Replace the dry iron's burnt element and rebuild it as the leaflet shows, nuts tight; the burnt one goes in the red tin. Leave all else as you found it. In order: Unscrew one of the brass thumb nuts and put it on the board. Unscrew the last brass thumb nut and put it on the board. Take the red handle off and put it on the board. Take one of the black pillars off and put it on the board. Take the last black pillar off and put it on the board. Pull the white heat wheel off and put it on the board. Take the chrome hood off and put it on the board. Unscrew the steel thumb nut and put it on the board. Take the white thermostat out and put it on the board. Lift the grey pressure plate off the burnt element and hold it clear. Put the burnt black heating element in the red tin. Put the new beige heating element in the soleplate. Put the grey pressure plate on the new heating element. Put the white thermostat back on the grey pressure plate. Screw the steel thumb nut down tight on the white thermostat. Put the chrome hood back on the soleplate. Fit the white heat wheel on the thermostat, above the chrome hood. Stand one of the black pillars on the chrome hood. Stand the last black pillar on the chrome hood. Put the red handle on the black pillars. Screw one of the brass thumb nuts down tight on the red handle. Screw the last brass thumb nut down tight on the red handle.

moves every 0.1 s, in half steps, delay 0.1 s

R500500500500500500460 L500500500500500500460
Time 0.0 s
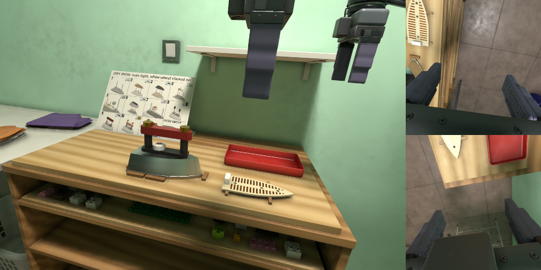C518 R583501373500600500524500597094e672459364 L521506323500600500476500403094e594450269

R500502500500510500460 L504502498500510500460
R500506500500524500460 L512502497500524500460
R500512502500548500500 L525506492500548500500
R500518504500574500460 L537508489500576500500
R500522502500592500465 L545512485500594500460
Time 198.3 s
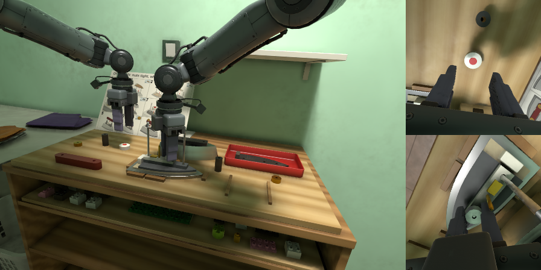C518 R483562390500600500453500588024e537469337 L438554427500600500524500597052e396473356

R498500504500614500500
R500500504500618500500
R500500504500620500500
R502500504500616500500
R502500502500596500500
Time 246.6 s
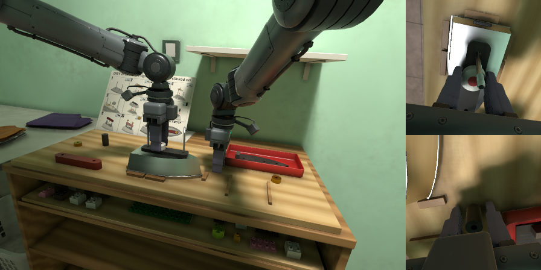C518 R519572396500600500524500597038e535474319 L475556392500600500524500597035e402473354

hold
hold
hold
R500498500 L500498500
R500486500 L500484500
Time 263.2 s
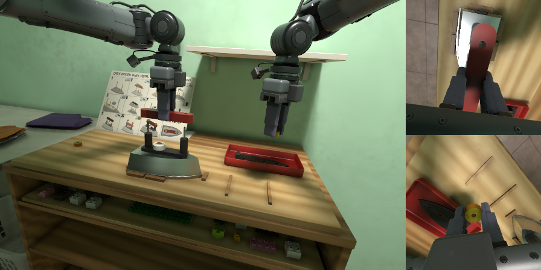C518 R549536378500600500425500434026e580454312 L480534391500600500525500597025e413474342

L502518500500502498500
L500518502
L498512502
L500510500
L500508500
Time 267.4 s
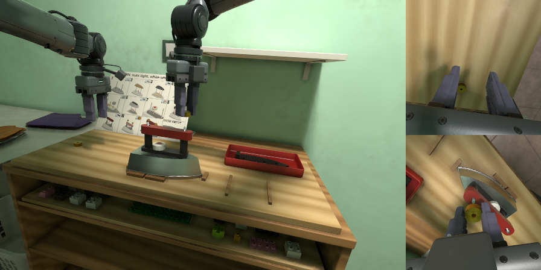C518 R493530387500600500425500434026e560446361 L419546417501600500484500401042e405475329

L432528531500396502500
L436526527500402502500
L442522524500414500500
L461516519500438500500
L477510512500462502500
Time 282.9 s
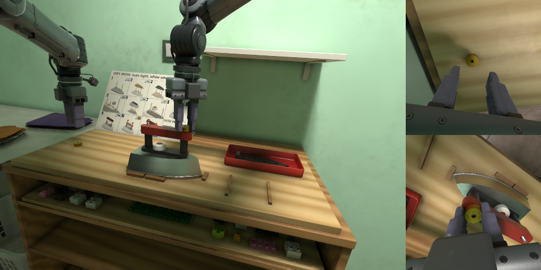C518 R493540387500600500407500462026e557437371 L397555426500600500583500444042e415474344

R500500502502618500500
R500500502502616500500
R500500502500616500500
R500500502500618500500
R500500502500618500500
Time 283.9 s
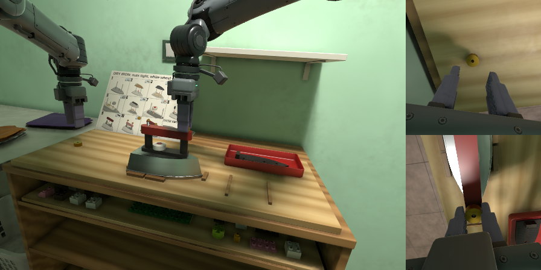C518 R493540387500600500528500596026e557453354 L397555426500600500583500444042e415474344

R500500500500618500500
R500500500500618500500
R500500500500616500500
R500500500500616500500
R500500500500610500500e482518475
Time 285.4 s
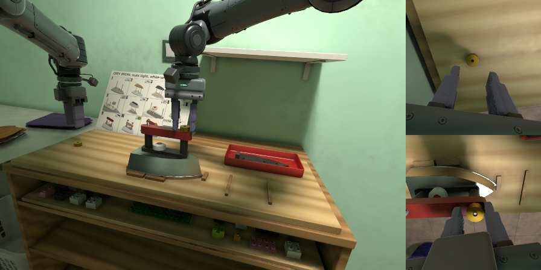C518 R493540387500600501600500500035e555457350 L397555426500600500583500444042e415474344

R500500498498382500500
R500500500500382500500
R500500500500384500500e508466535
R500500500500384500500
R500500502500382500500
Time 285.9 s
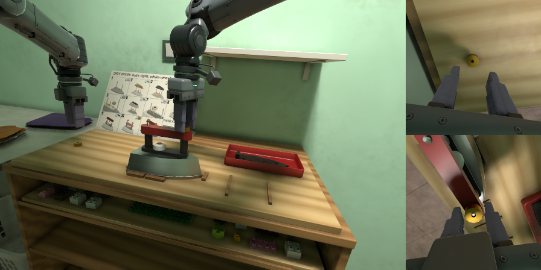C518 R493540387500600500543500590035e558448360 L397555426500600500583500444042e415474344

R500500500498382500500
R500500498498382500500
R500500500500384500500
R500500500500384502500
R498498500500382502500
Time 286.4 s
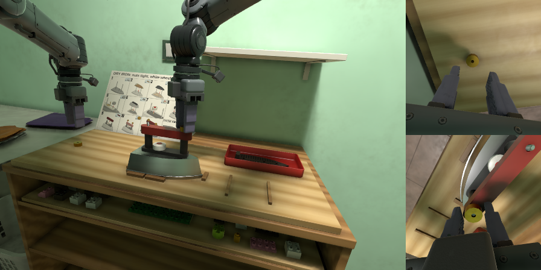C518 R493540387500600500438500578035e558439369 L397555426500600500583500444042e415474344

R498498500500382500500
R500500500500384500500
R500500500500384500500
R500500500500382500500
R500500500500382500500
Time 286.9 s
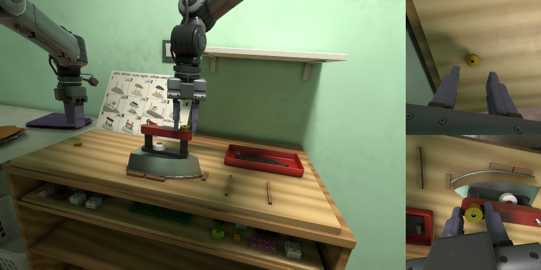C518 R493540387500600500406500467035e553428378 L397555426500600500583500444042e415474344

R500500500500384500500
R500500498500384500500e470456530
R500500500500382500500e476466522
R500498502500382500500e487478513
R502500498498384500500e494492506
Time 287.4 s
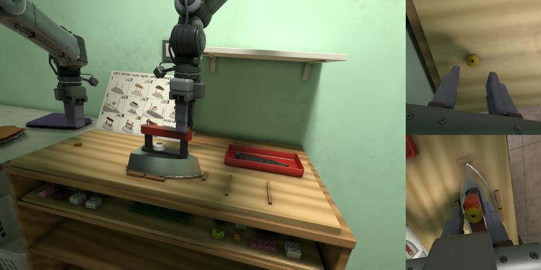C518 R493540387500600500478500402035e548420384 L397555426500600500583500444042e415474344

R500500500500384500500e494490506
R500500500500390500465
R500498500500432500500
R500500500500476500500
hold
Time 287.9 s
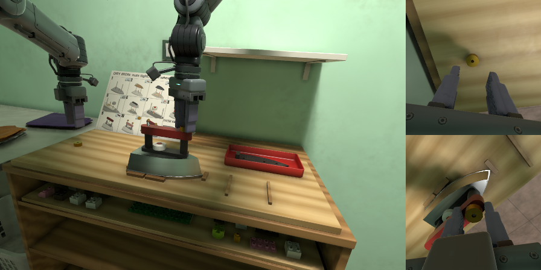C518 R493540387500600500567500426035e544415387 L397555426500600500583500444042e415474344

R500500500
hold
hold
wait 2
R500500500500550500500e534536478
R500500500500600500500
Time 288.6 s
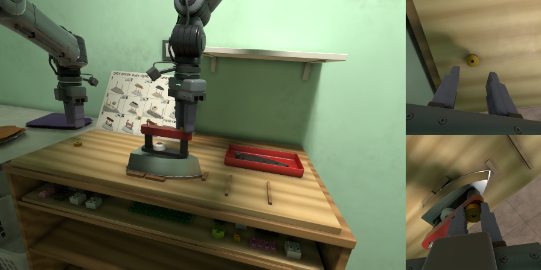C518 R493540387500600500565500424024e544415387 L397555426500600500583500444042e415474344

R500500500500616500500
R500500500500616500500
R500500500500618500500
R500500500500618500500
R500500500500618500500
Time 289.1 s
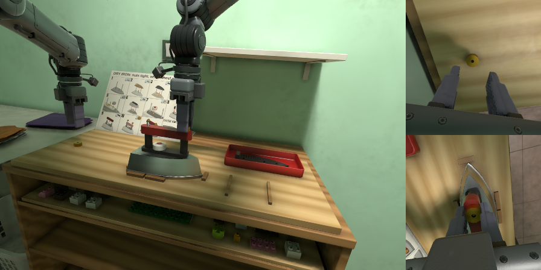C518 R493540387500600500461500408024e553428378 L397555426500600500583500444042e415474344

R500500500500616500500
R500500500500616500500
R500500500500618500500
R500500500500618500500e508528473
R500500500500616500500
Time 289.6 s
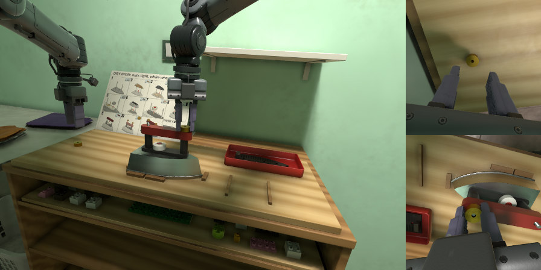C518 R493540387500600500400500495024e557439369 L397555426500600500583500444042e415474344

R500500500500618500500
R500500500500618500500
R500500500500618500500e500526472
R500500500500618500500
R500500500500616500500
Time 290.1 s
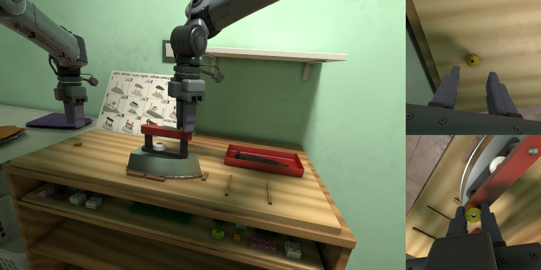C518 R493540387500600500452500588024e558447361 L397555426500600500583500444042e415474344

R500500500500616500500
R500500502500618500500
R500500502500618500500
R500500502500616500500
R500500500500618500500 L500500502
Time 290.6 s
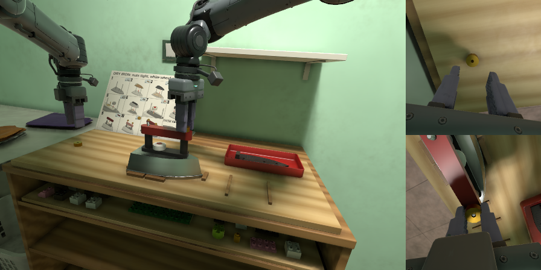C518 R493540387500600500558500582024e557455352 L397555426500600500583500444042e415474344

R500500500500618500500e484524475
R500500500500616500500
R500500500500616500500
R500500500500610500500
R500500500500576500500
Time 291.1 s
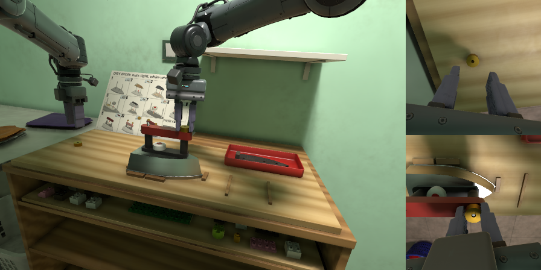C518 R493540387500600500599500484024e552462343 L397555427500600500583500444042e415474344

R500500500500538500511
R500498500500514500500
hold
R500500500500492500500
R500500500500478500500
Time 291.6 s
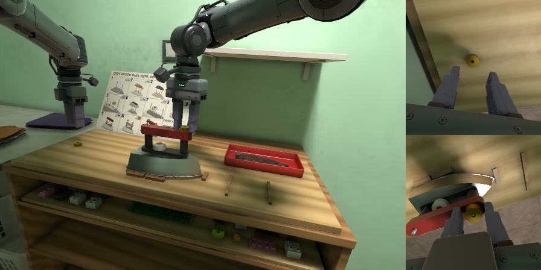C518 R493540387500600500591500458035e550464340 L397555427500600500583500444042e415474344

R498500502500440500500e527468546
R498500502500402500500e544436583
R504500502500386500500e535440573
R504500498498384500500
R500500496498382500500
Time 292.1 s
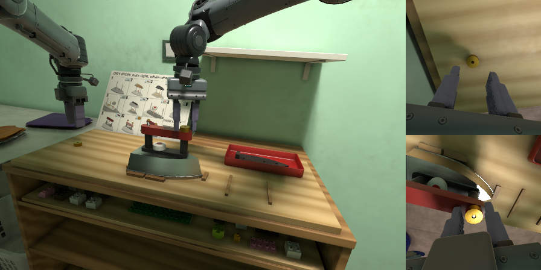C518 R493540388500600501594500533035e556455353 L397555427500600500583500444042e415474344

R500500500500382500500
R500500502500384500500e506466534
R500500500500384500500
R500498500500382500500
R500500500498382500500
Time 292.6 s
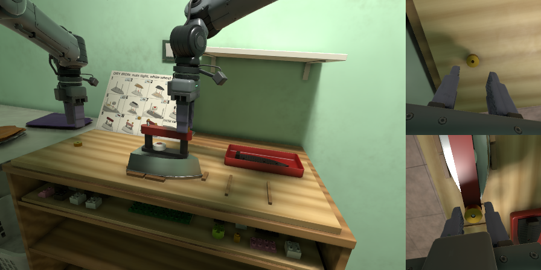C518 R493540387500600500511500599035e558446362 L397555427500600500583500444042e415474344

R500500500500384500500
R500500500500384500500
R500500500500382500500
R498498502500382500500
R500498500500382500500
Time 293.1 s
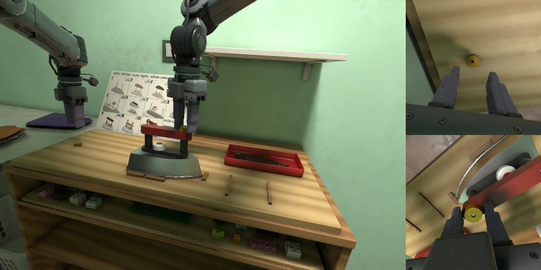C518 R493540387500600500415500553035e557438370 L397555427500600500583500444042e415474344

R500500498500384500500
R500500500500384500500
R498500500498382500500
R500500500498382500500
R500500500500384500500
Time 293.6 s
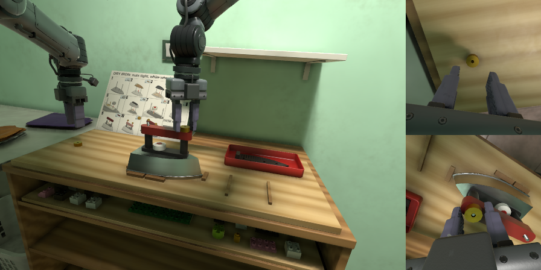C518 R493540387500600500416500446035e553428378 L397555427500600500583500444042e415474344

R500498500500384500500e472456530
R500498500500382500500e476466522
R502500500500382500500e485480513
R502502498498384500500e494492506
R500500500500384500500e494490506
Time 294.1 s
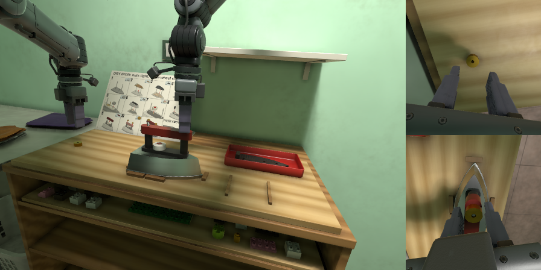C518 R493540387501600500512500401035e547419384 L397555427500600500583500444042e415474344

R500500500500390500465
R498500500500430500500
R500498502500476500500
hold
R500500500
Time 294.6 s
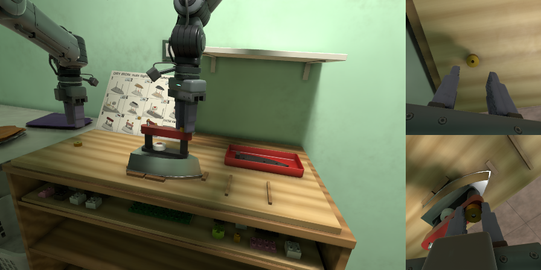C518 R493540387500600500569500428026e544415387 L397555426500600500583500444042e415474344

hold
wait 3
R500500500500550500500e536538477
R500500500500600500500
R500500500500616502500
R500500500500618502500
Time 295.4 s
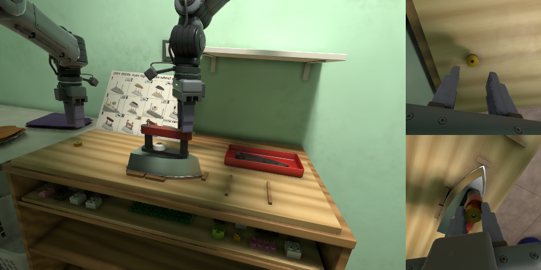C518 R493540387501600500527500404026e549422383 L397555426500600500583500444042e415474344

R500500500500618500500
R498500500500618500500
R498500500500616500500
R498500500500616500500
R500500502500618500500
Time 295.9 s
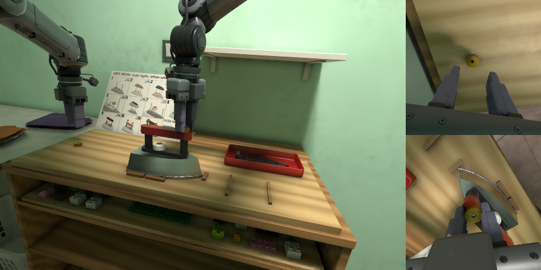C518 R493540387500600500425500434026e556433374 L397555427500600500583500444042e415474344

R500500502500618500500
R500500502502616500500e508524476
R500500502502618500500
R500500502500618500500
R500500502500618500500
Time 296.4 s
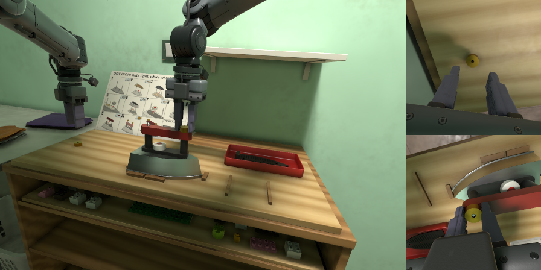C518 R493540387500600500408500539026e558442366 L397555426500600500583500444042e415474344

R500500502500618500500
R500498502500618500500
R500498502500618500500e496526474
R500498502500618500500
R500498502500618500500
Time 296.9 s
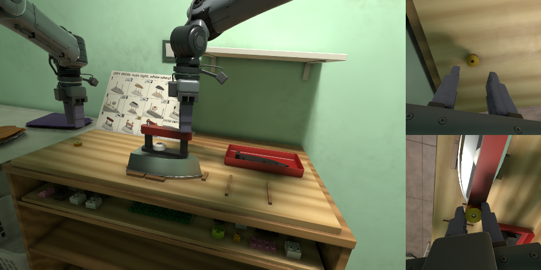C518 R493540387500600500494500600026e558450357 L397555426500600500583500444042e415474344

R500498500500618500500
R500500500500620500500
R500500500500618500500
R500500500500618500500
R500500500500614500500
